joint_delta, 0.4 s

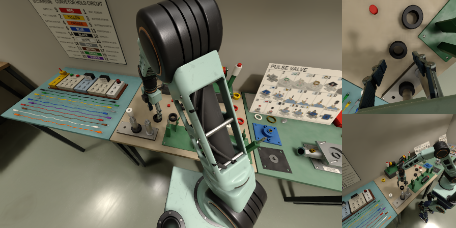R joints -54 34 -15 101 11 47 70, 396 340 90, -1 0 -100, -59 -81 1, 74. Torso joints 380. Base. Camera -8 151 657, 58 13 -80, 21 -98 0

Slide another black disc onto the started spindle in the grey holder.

R511532496506519461472500 B500500500
